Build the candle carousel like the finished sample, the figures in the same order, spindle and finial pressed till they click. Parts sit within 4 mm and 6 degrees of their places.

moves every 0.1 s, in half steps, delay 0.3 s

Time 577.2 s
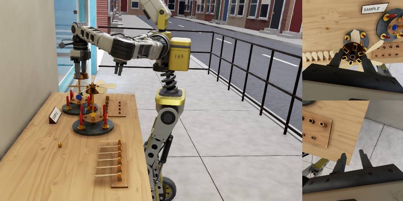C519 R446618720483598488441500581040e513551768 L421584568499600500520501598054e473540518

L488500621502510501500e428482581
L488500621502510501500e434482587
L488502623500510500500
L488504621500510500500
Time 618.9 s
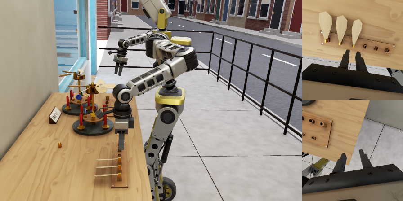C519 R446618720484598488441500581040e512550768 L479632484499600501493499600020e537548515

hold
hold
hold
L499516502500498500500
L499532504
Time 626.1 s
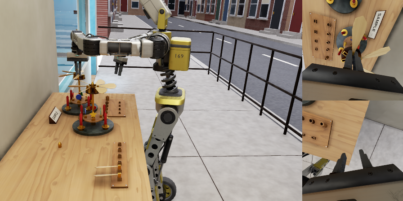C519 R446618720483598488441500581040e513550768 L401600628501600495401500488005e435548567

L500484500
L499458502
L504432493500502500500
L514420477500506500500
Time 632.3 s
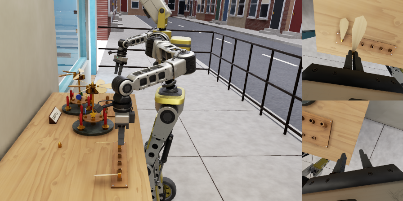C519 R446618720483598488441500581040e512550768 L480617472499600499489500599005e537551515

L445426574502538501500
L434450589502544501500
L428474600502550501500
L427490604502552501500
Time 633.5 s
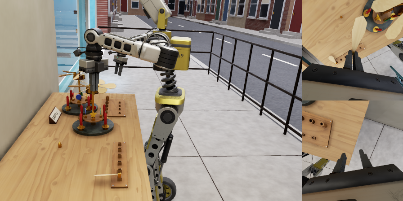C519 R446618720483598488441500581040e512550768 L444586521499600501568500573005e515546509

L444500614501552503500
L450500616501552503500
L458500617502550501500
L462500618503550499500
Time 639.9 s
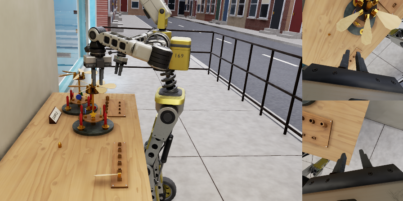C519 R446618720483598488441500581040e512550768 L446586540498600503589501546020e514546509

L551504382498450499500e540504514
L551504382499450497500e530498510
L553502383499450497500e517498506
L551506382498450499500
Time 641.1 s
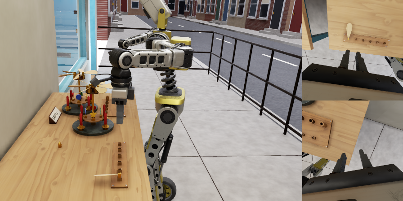C519 R446618720484598488441500581040e512549768 L480599463499600501495499600020e532546513

L496616499e470534494
L497590501
L497562501
L500532500
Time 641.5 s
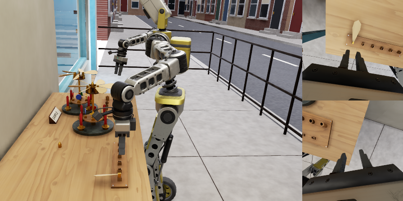C519 R446618720483598488441500581040e512550768 L482625458500600500488500599020e527552512

L500510500
hold
hold
hold
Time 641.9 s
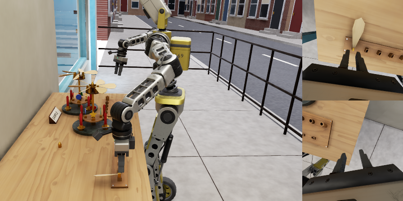C519 R446618720483598488441500581040e512549768 L482640458500600500489500599020e522556511

L502516501
L501532503
L499532502
L500524500
hold
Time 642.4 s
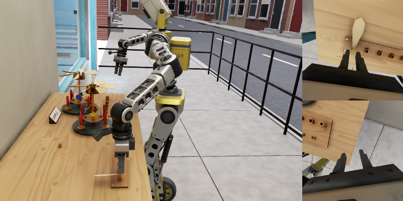C519 R446618720483598488441500581040e512549768 L482641459500600500489500599020e521556511

L500504500500500500480
hold
hold
hold
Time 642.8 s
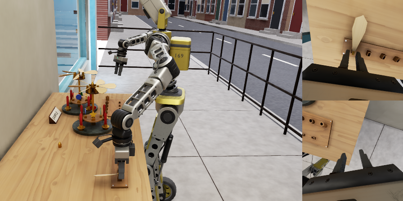C519 R446618720484598488441500581040e512549768 L482646459500600500489500599020e519558511

L500496500
L498474499
L497450501500502500500
L497422501499518502500e535478503
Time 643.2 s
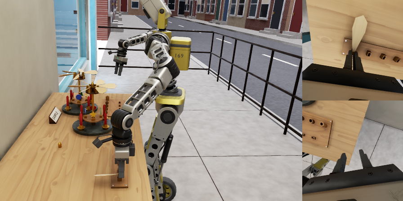C519 R446618720483598488441500581040e512549768 L482647459500600500489500599005e519558511

L498400499499534502500e542476508
L500384500500546500500e532474505
L499376502502552501500e526472505
L497372508502558501500e523474506
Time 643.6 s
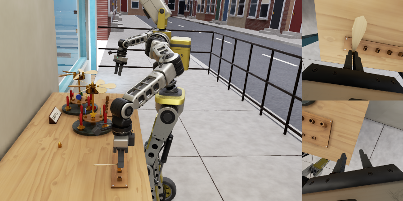C519 R446618720484598488441500581040e512549768 L481633459499600500497500600005e523554511

L497374520500562500500
L491384545500568500500
L484402571502574501500
L477428598502574501500e532490513
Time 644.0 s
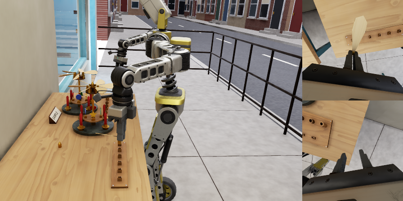C519 R446618720484598488441500581040e512550768 L481610459499600500531500595005e530549512

L471456615503570499500
L470478625503566499500e527484513
L469492629504560499500e520488509
Re501500498 L470500631504556501500
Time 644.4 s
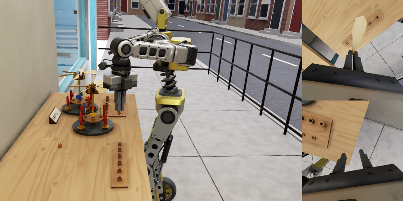C519 R446618720484598488441500581040e512550768 L477588477498600500578501562005e537544515

L468504631504556501500
L470504631504558499500
L470500631504558499500
L466502630504556499500
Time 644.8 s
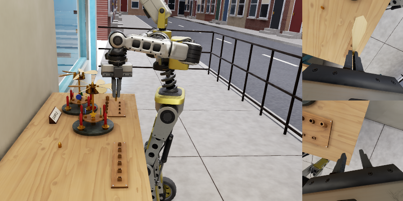C519 R446618720484598488441500581040e512549768 L471586503499600501597501523005e541542517

L464502629504556499500
L459502627503556499500
L455502626503556499500
L447502624503558499500
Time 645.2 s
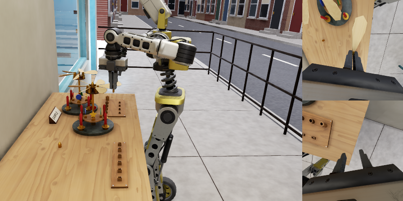C519 R446618720484598488441500581040e512550768 L464586531500600502598500481005e535542514

L444500620504558499500
L438500618504556499500
Re499500502 L433500615502556501500e335518539
L428500611502556501500e343510558
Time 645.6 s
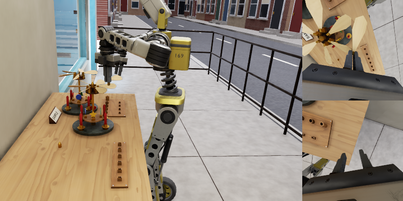C519 R446618720483598488441500581040e512550768 L455586554502600502585499447005e510544509

L427500608500556500500e360506570
L427500608500554500500
L425500608502554501500
L425500608502556501500e405494599
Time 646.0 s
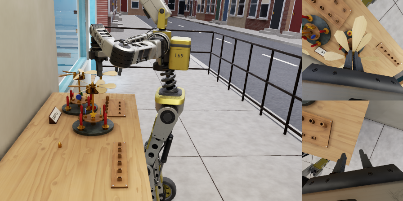C519 R446618720483598488441500581040e512550768 L439586582504600502551500414005e474548517

Re500500500 L425502608502556501500e421472602
L425502608500556500500e432472608
L427504604500556500500e442486613
L431512597502556501500e458492606
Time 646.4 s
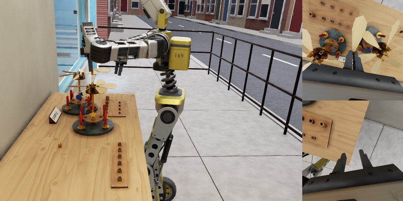C519 R446618720483598488441500581040e512550768 L425586602505600501518500402005e450549537

L439522581502552501500e470504595
L461532546501534503500e483514556
L487544514501518503500e495520515
L497532497e499514496
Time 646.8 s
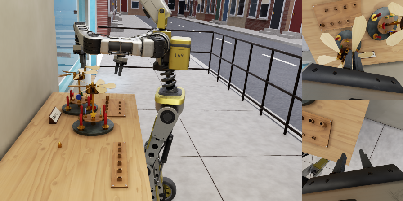C519 R446618720484598488441500581040e512550768 L409588627506600498471500404005e437545561

L497512497e502504501
L498500499
hold
L501500498
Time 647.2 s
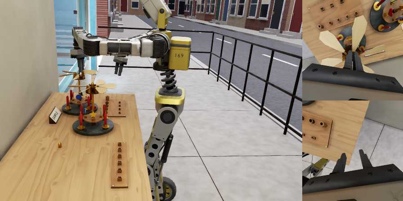C519 R446618719484598488441500581040e512550768 L405594631505600498460500409005e435548568

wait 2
L500502500
L498506499
L499510497499498497500
L500510500
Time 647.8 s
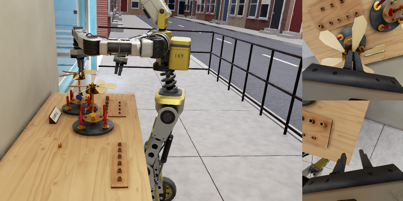C519 R446618720483598488441500581040e513550768 L405594631505600498460500408005e435548568

L500510500500500500500
L500510500
L500512500
L500512500
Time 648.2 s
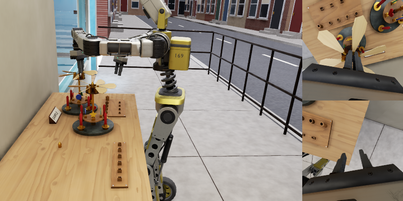C519 R446618720484598488441500581040e513550768 L405596631506600497460500408005e435548568

L500510500
L500510500
L500508500
hold
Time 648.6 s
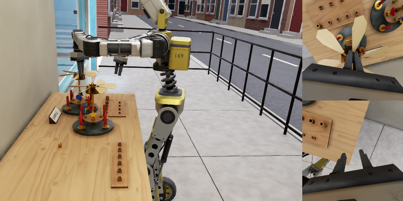C519 R446618720484598488441500581040e512550768 L405598631506600498460500408005e435550568

hold
L501504498500500500510
L501504498500500500505
L500502500
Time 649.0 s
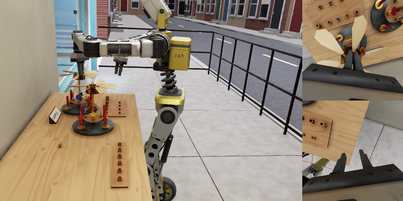C519 R446618720483598488441500581040e512550768 L405600631506600498460500408005e435550568

hold
L499484502
L497456501
L493434489500496500500
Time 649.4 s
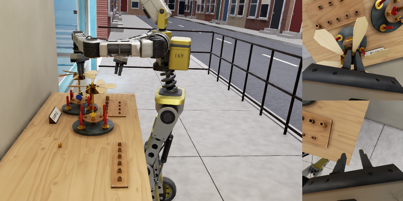C519 R446618720484598488441500581040e512550768 L405600631506600498460500408010e435550568

L489424471500490500500
L481444439499480497524e510466463
L473484406499470497500e519484439
L470516384499462496500
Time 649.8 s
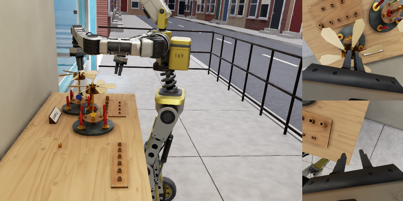C519 R446618720483598488441500581040e512550768 L404590629506600498462500407010e435546568

L470526378499460496500
L472522378499460497500
L476522378499460497500
L481520377499460496500
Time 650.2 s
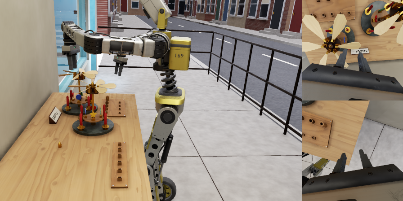C519 R446618720484598488441500581040e512550768 L399587608509600499485500401034e439543556

L488518375501460496500
L496514376501460498500
L507510375499460497500
L515508376499460496500
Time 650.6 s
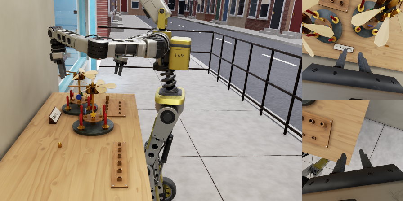C519 R446618720483598488441500581040e513550768 L394592582511599502515500401034e446546542

L523506377501460496500
L529504379501460498500
L534504381501458498500
L537514384501456496500
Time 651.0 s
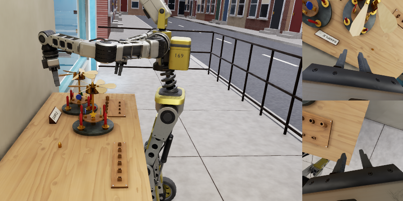C519 R446618720483598488441500581040e513550768 L396594555512599506544500410034e456547530

L536532388503452497500
L532556401503450497500
L525584422503448497500
L515606450503450499500
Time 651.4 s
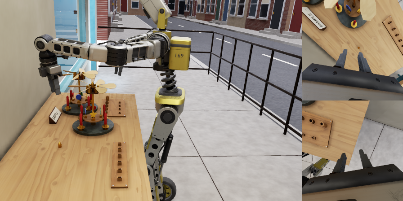C519 R446618720483598488441500581040e513550768 L403596529512599512570500429034e467548521

L506618477503454499500e504522499
L501620492503460499500
L498618499503464499500
L499602504502472501500
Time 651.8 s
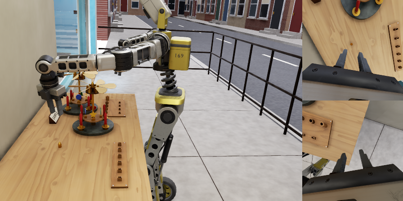C519 R446618720483598488441500581040e513550768 L408616514507598518592500460034e474552517

L500574506500482500500
L501544504
hold
L500502500499500502500
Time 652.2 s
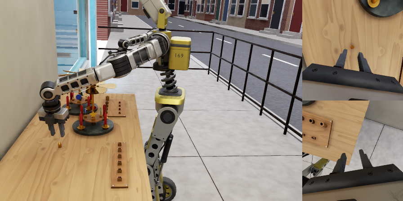C519 R446618720484598488441500581040e512550768 L408639514504598521599500483034e471559520

hold
hold
hold
L498478487
